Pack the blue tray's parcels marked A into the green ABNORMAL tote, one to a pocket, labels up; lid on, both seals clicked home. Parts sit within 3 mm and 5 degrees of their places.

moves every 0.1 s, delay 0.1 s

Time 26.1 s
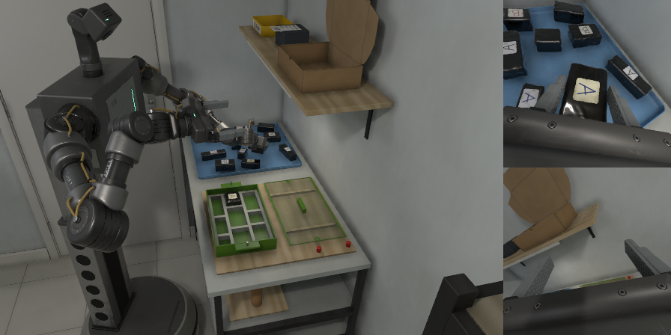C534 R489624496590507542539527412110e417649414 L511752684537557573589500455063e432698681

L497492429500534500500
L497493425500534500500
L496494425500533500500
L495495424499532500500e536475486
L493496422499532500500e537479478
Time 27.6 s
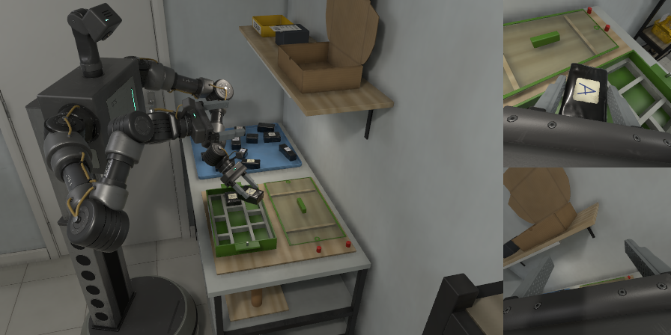C534 R489624496591507542539527412110e417648414 L500746571568557455445500417063e464676663

L487502431500534500500e520486461
L487504437500533501500
L488507444500533501500
L490511457500529500500
L492515469500524500500e501508476
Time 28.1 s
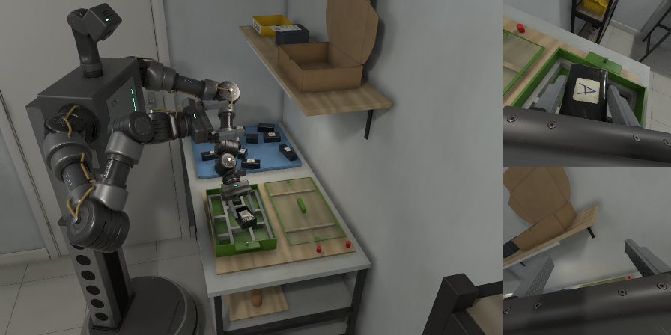C534 R489624496591507542539527412110e417648414 L493749538532557425408500461063e473671644

L496518484500515500500e497514484
L498519493500509500500e495515490
L499516498e496511493
L499510499
L500505500
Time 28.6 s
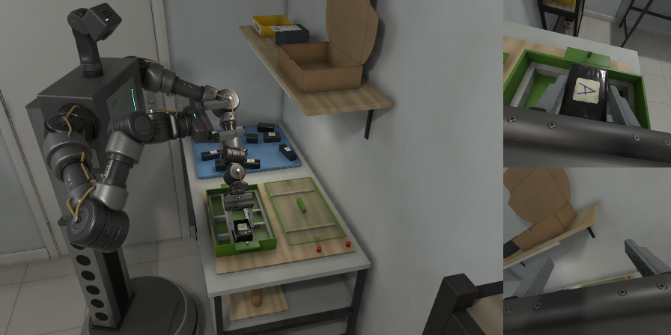C534 R489624496591507542539527412110e417648414 L492758532516557420402500480063e472676635

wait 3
L500500501
L499501501
L498503501499501501500
L498505501
L500506501500500500500
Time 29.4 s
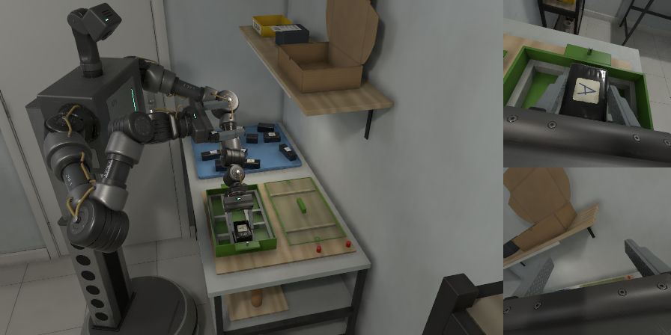C534 R489624496591507542539527412110e417648414 L491759532515557419402499481063e471678635

L499506500
L500506500
L500506500
L500505500
L499505500
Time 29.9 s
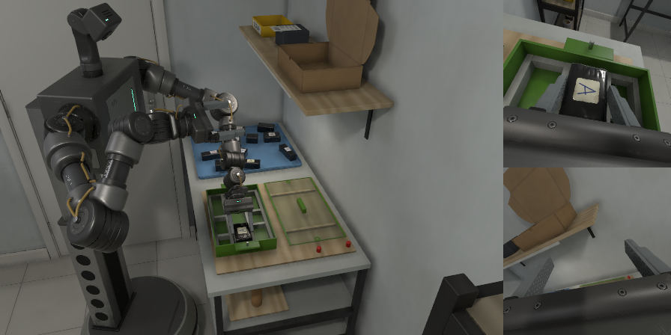C534 R489624496591507542539527412110e417648414 L491762532516557420402500480063e470680634

L499505500
L500506500
L500506500
L500506500
L500504500
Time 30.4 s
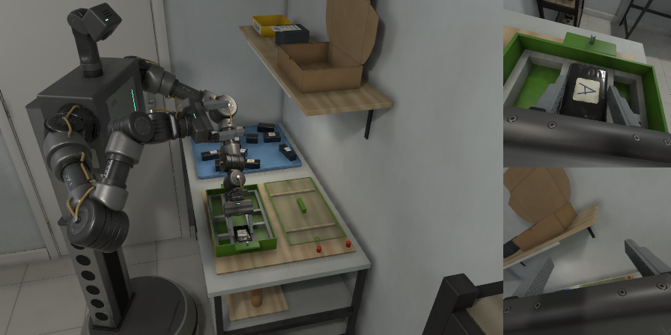C534 R489624496591507542539527412110e417648414 L491765532516557420402500481063e469682633

hold
L500500501
hold
hold
hold
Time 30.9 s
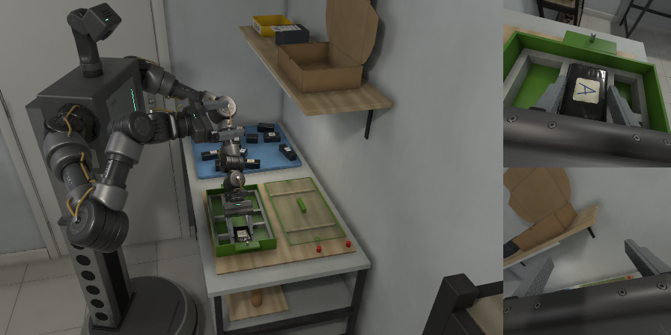C534 R489624496591507542539527412110e417649414 L491766532516557419402500481063e469683633

hold
L500500500
L500500500500500500510
L500500500500500500505
hold
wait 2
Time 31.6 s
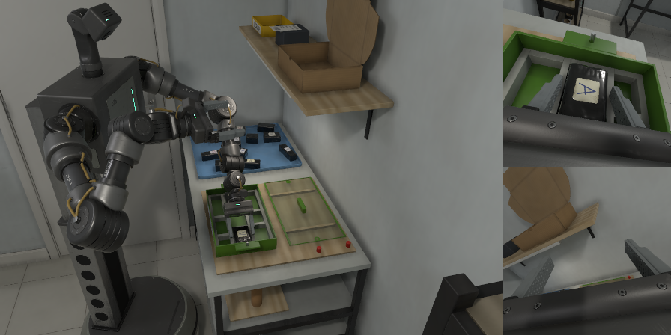C534 R489624496590507542539527412110e417648414 L491766532516557419402500481070e469683633

hold
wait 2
L500496500
L500490501
L501483503500497500500
L501478506501493501500
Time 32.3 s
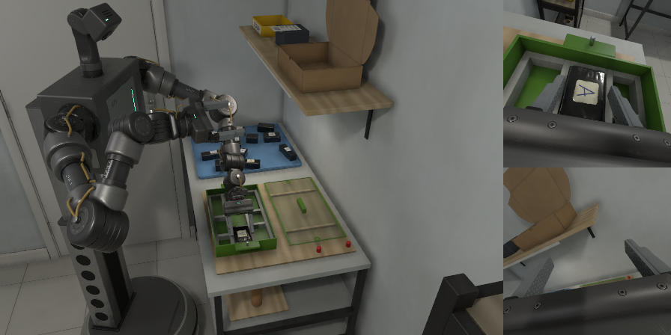C534 R489624496590507542539527412110e417648414 L491763532516557420402500480068e470681633

L501477515503487501500
L502480527504481502503
L502486542505475503500
L502490554506470503500e493495537
L501494564506468504500e490496538
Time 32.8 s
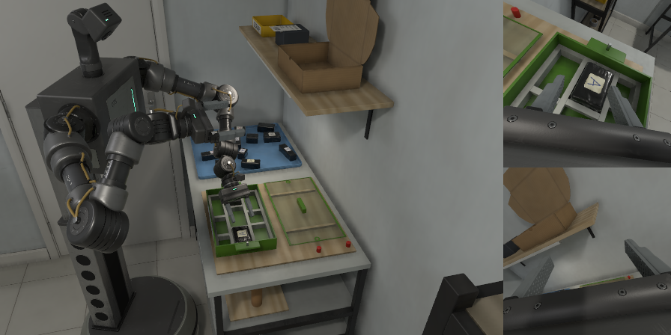C534 R489624496590507542539527412110e417649414 L492754546538563432413499451071e470675645

L500495569505468504500e487497539
L500497572505469505500e485497540
L499498574505469505500e484496539
L498499573504471506500e483494537
L497500570503473506500e483493534
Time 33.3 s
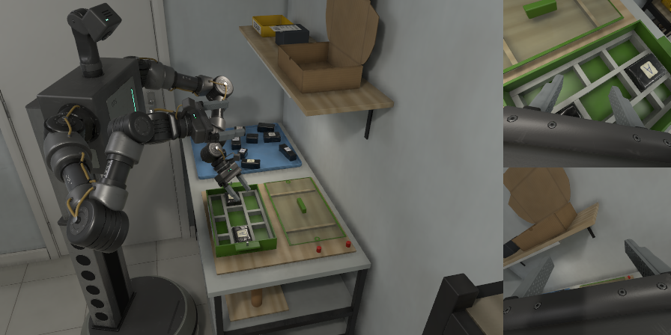C534 R489624496590507542539527412110e417649414 L491752581561572466451499413071e464673665

L497500566502474505500e483494530
L497500563502476505503e484494526
L497501560502477505500e486496522
L497502560501477505500e487495518
L496502560501477506500e490496516
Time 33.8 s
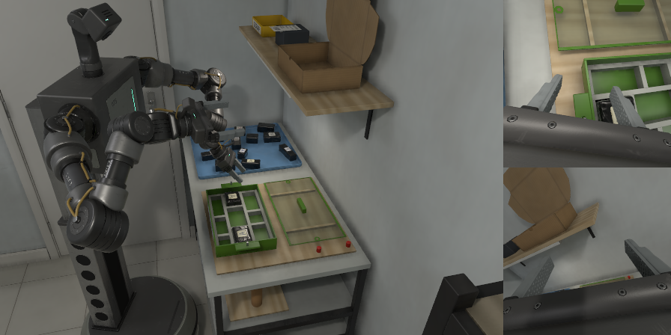C534 R489624496590507542539527412110e417648414 L490751613563578494492499400074e455670680

L496502561500477506500e490493515
L495503565500476506500e489490517
L495503568500474506500
L494503572499472507500
L493503574498471507500
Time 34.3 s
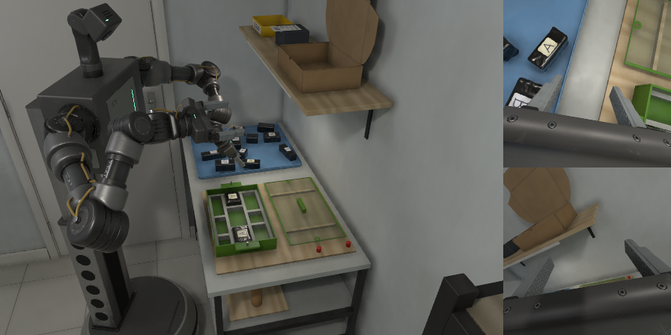C534 R489624496590507542539527412110e417648414 L487751645553583517533499405074e449665690

L492503574497471506500
L492503572497471506500
L492503573496470506500e477482521
L492503571496470505500
L492504569495470504500
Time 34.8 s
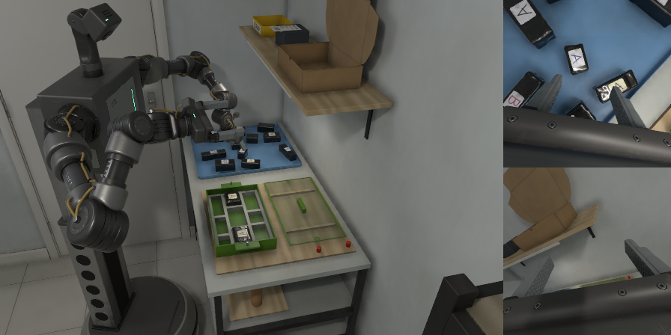C534 R489624496590507542539527412110e417648414 L483753682530589533575499434074e436658702

L492505568494469504500
L492505564494469503500
L493506558494469502500
L494507546494471501500
L496507535495474501500
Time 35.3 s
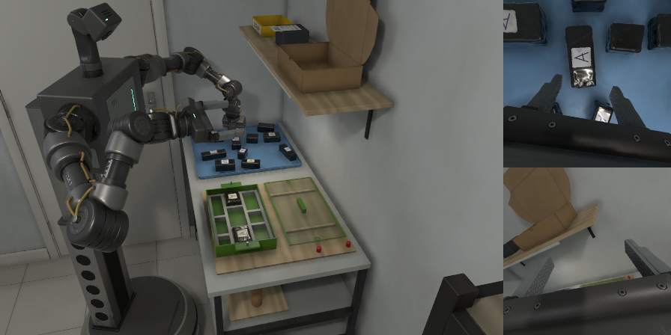C534 R489624496590507542539527412110e417648414 L480756714506594533598500482074e429654707

L497505521497482501500
L499503511498489500500
L499501505499495500500
L499501502500498500500
hold
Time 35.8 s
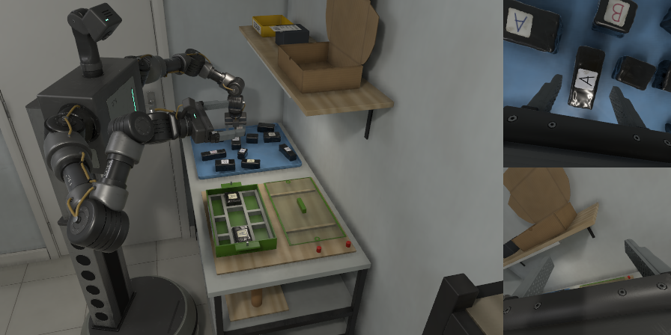C534 R489624496591507542539527412110e417648414 L478758722498596529600500507074e430656706

hold
hold
L500503500
L500508501
L500515502
L499520502
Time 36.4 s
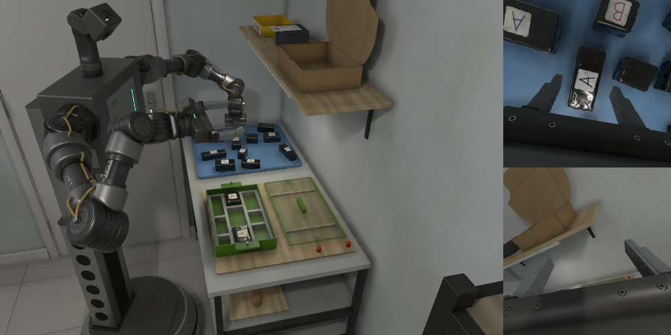C534 R489624496590507542539527412110e417648414 L478761722498596529600500507074e431658705

L499520502
L499517502
L500511501
L500507501
hold
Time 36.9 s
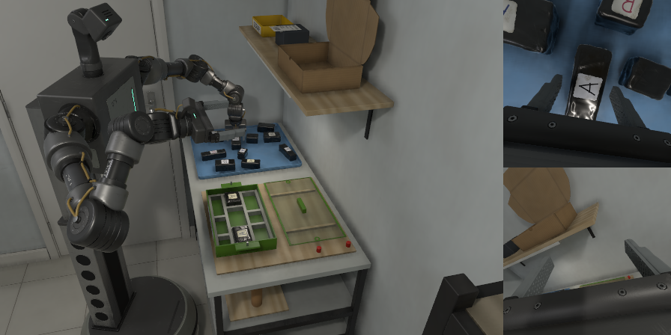C534 R489624496590507542539527412110e417648414 L478768723498596529600500507074e433662703

hold
hold
L500500499500500500470
hold
hold
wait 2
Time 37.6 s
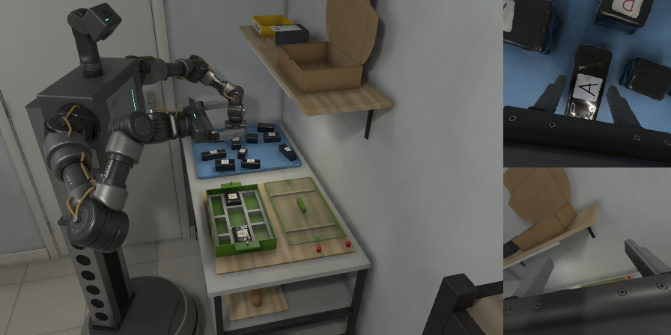C534 R489624496590507542539527412110e417648414 L478769723498596529600500507051e433662703

hold
hold
L500499500500500500491
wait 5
L500496500
L500490500
L500481499500502500500
L500475497500505500500
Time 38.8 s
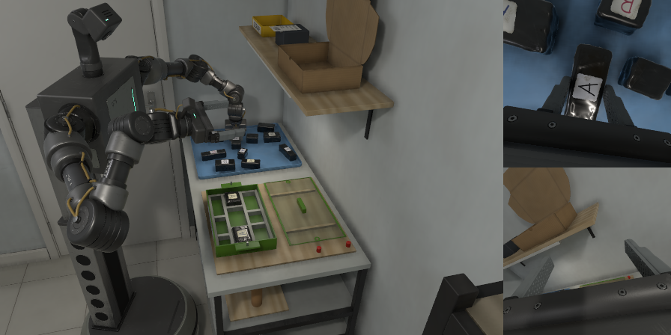C534 R489624496590507542539527412110e417648414 L478767723498596529600500507051e433661703

L501472491500512500500
L503473484500519500500e490480510
L506477473500526500500
L508483463500530500500
L509488455500533500500
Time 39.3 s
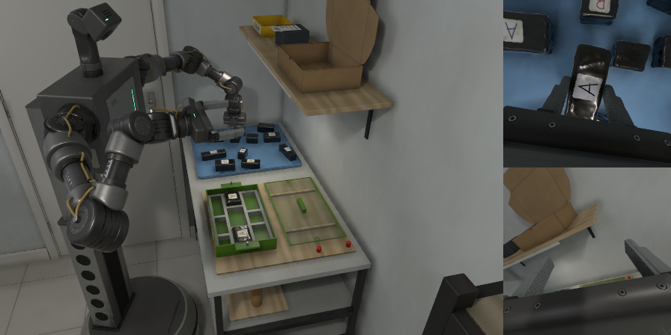C534 R489624496591507542539527412110e417648414 L480755717505596529598500481051e428653708

L510490450500534500500
L509492446500534500500
L510493442499534500500
L510494441499533500500
L511494438500534500500
